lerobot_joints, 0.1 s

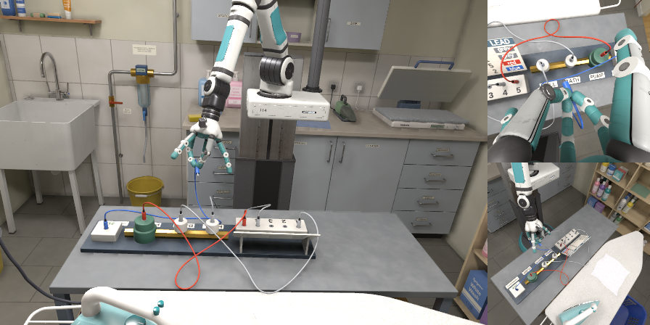R joints 37 22 132 111 7 7, 484 -277 234, 46 -19 -87, -81 -49 -32, 4, tips 0 -6 144, 98 -32 141, 9 7 145, -9 8 146, -98 -32 140. Torso joints 892. Base. Camera 1527 -186 706, -91 5 -40, 3 100 6
{"j1.pos": 36.6, "j2.pos": 21.5, "j3.pos": 131.8, "j4.pos": 111.4, "j5.pos": 7.4, "j6.pos": 6.7, "grip.pos": 2, "thumb_x.pos": 0.0, "thumb_y.pos": -6.0, "thumb_z.pos": 144.0, "index_x.pos": 98.3, "index_y.pos": -31.9, "index_z.pos": 140.5, "middle_x.pos": 9.1, "middle_y.pos": 7.2, "middle_z.pos": 145.5, "ring_x.pos": -8.9, "ring_y.pos": 7.5, "ring_z.pos": 145.7, "little_x.pos": -98.3, "little_y.pos": -31.8, "little_z.pos": 140.1, "t1.pos": 892.0, "forward.pos": 0.0, "left.pos": 0.0, "turn_left.pos": 0.0}

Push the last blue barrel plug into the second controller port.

{"j1.pos": 31.7, "j2.pos": 20.2, "j3.pos": 132.3, "j4.pos": 100.3, "j5.pos": 2.4, "j6.pos": 11.5, "grip.pos": 0, "thumb_x.pos": 0.0, "thumb_y.pos": -5.9, "thumb_z.pos": 144.0, "index_x.pos": 98.8, "index_y.pos": -31.5, "index_z.pos": 140.5, "middle_x.pos": 4.9, "middle_y.pos": 5.9, "middle_z.pos": 143.7, "ring_x.pos": -4.4, "ring_y.pos": 6.4, "ring_z.pos": 143.8, "little_x.pos": -98.0, "little_y.pos": -31.6, "little_z.pos": 140.3, "t1.pos": 892.0, "forward.pos": -0.1, "left.pos": -0.1, "turn_left.pos": 0.0}
